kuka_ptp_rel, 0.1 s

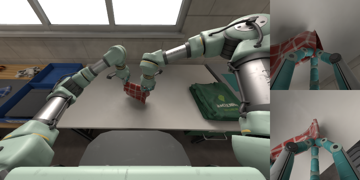R joints 111 18 -121 107 -113 76 62, 509 -80 1010, 23 -6 -97, -97 -7 -23, 2, tips 0 -9 147, 7 4 148, -9 5 146. L joints 70 18 -60 89 105 -129 -11, 586 74 1010, 23 -5 -97, 44 89 6, 2, tips 0 5 148, 9 -6 146, -8 -7 147. Torso joints 428. Base. Head 0 49. Camera 106 0 1461, 66 0 -75, 0 -100 0

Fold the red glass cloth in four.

R: PTP_REL {A1 0.25, A2 0.05, A3 -0.41, A4 -0.87, A5 0.15, A6 -0.71, A7 -3.84}
R: GRIP(21.8)
L: PTP_REL {A1 -0.03, A2 0.81, A3 -0.36, A4 1.58, A5 -0.35, A6 0.59, A7 3.35}
L: GRIP(23.3)
